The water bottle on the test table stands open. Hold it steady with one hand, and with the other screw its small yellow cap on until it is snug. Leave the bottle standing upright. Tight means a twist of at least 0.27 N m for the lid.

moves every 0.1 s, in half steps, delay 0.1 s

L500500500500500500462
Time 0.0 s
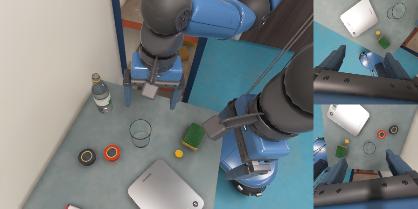C557 R500602316492599492400492498094e561573369 L537596286489599505495494600094e614567307

R495498509496504502500 L500502504499500502500
R488496521487510506500 L500506509498502503500
R478492538477518512500 L499514518497504505500
R469488558468526516500 L497520526498504508500
R461486570459530520500 L496528535496504511500
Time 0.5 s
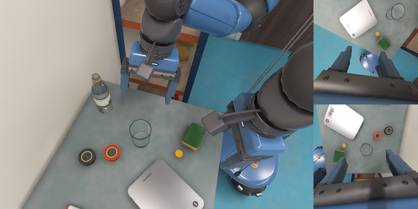C557 R495600323482596477402484513094e563581378 L537599289485599504497496600056e616570310

R457486577455532523500 L494532543493506512500
R456484578455534523500 L495538545492508514500
R456482578455536523500 L494540547493508517500
R456482578455536523500 L494542547495508518500
R456482578455534523500 L494542547493508517500
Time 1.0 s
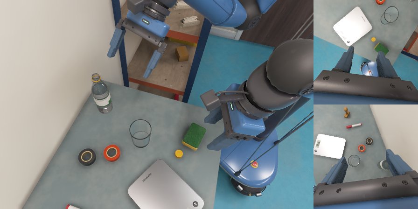C557 R484596343454575453415479548094e573592395 L535608300473596499503502600056e623579317

R455480580455534523500 L492540546494508515500
R454480585455536523500 L492538546494506515500
R455480583458534522500 L494534543495506513500
R457482579460532521500 L496528535496506511500
R467484566467528518500 L496520523497504510500
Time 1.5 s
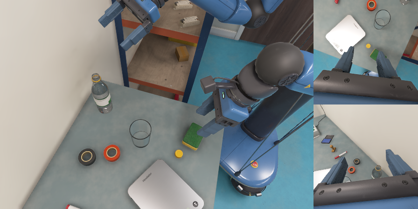C557 R471591365425541448440491579094e586599408 L533619312460592496509508599056e632587324

R477488549476520514500 L497516517497504505500
R487492527485512510500 L500508509498502503500
R495498509494506503500 L501504503
hold
hold
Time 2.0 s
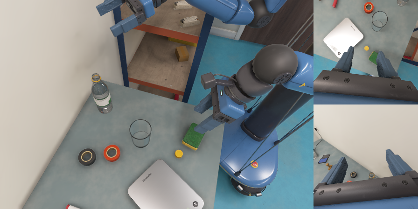C557 R467589375416526453451500587094e592600411 L533622315456590495511511599056e635589327

hold
R500502500 L500502500
R500510500e500510500 L500510500e500510500
R500520500e500522500 L500520500e500522500
R500530500e500534500 L500530500e500534500
R500538500e500540500 L500538500e500540500
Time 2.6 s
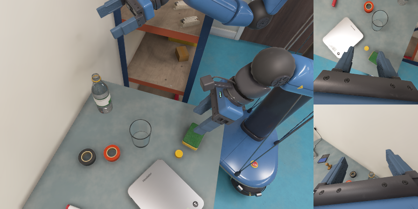C557 R467591375416526453451500587094e592603410 L533624315456590495511511599056e635592326

R500548500e502542501 L500546500e503542499
R500552500e504542500 L500552500e503542499
R500546500e502540501 L500546500e503542499
R502538501e500540500 L502538501e500540500
R502536501e500540500 L500536500e500540500
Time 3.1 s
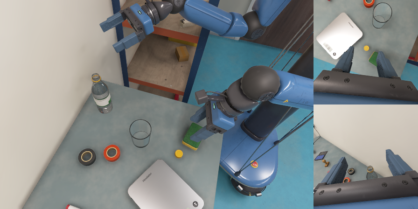C557 R467604375416526453451500587094e592614411 L533637315456590495511510599056e636603327

R500540500e500540500 L500540500e500540500
R500540500e500540500 L500538500e500540500
R500538500e500540500 L500540500e500540500
R500538500e500540500 L500538500e500540500
R500538500e500540500 L502538501e500540500
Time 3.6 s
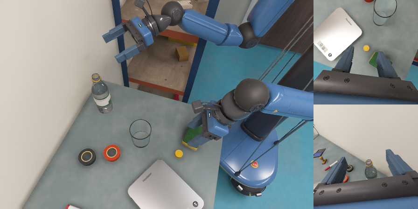C557 R467615375416526453451500587094e592625411 L533648315456590495511511599056e636614327

R500538500e500540500 L500536500e500540500
R500538500e500540500 L500540500e500540500
R500538500e500540500 L500540500e500540500
R500538500e500540500 L502540501e500540500
R502538501e500540500 L500536500e500540500
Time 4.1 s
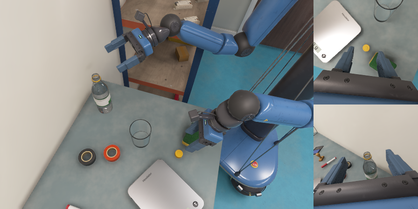C557 R467626375416526453451500587094e592636411 L533659315456590495511511599056e636625327

R502540501e502540501 L500540500e500540500
R500540500e500540500 L500540500e500540500
R500540500e500540500 L502540501e500540500
R501538498e500540500 L500538500e500540500
R501534498e498540499 L500534500e498540499
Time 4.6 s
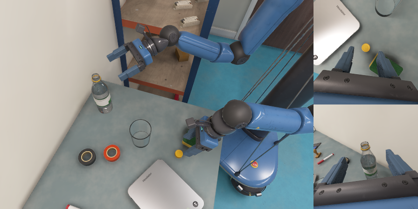C557 R467637375416526453451500587094e592647411 L533670316456590495511511599056e636636327

R500524500e496538500 L500524500e498536499
R500512500e497522501 L500512500e498522499
hold
R502500501
hold
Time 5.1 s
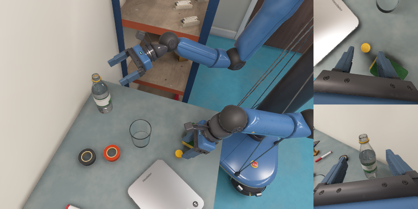C557 R467643375416526453451500587094e591655410 L533676315456590495511511599056e635644326

hold
hold
R495512497 L498506499501500494491
R490526494 L496510500502500488500
R481544489 L491516500502500480500
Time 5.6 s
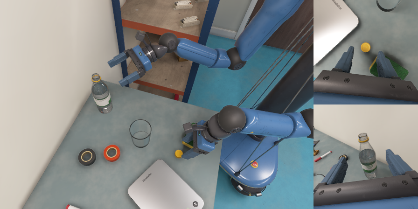C557 R466645374416526453451500587094e591654410 L533676315459591496511510599056e634643326

R472560484 L488522498501500473500
R463564477 L488524498504500468500
R451560472500500500495 L489524499505500466500
R448546470 L491524500503500470500
R451532472500500500489 L494522499501500473500
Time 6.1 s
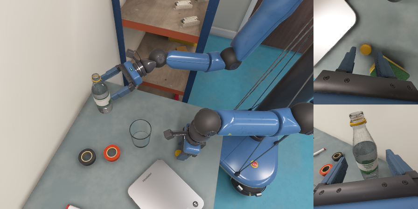C557 R456660368416526453451500587094e586653409 L529683315485599499513503599047e619631325

R458518476 L496522500503500479500
R465512480500500500487 L500522500502500485500
R476508486 L503522499
R484506491 L502518501
R493502496 L502510501
